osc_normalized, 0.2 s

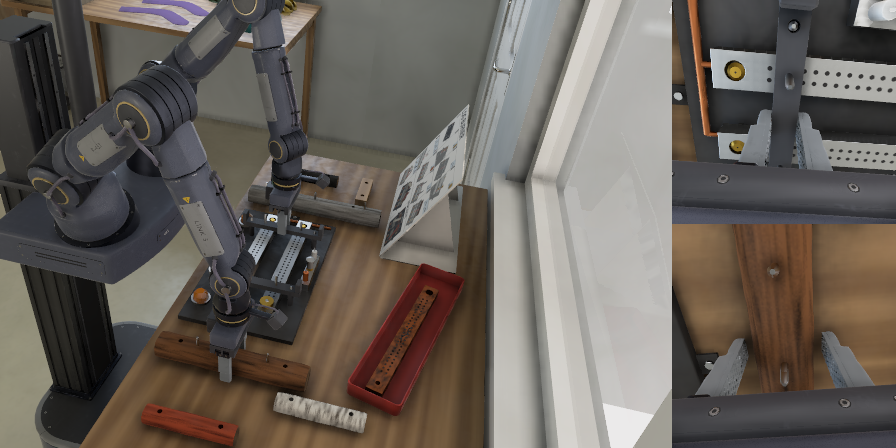R 409 -296 13, 0 0 -100, 0 -100 0, 68. L 389 109 48, 0 0 -100, 0 -100 0, 22. Base. Camera 686 -1027 910, -12 80 -58, 97 21 9

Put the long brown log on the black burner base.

[0.003, 0.001, 0.002, 0.005, 0.005, -0.001, 0.50, 0.000, 0.000, 0.000, 0.000, 0.000, 0.000, 1.00, 0.000, 0.000, 0.000]
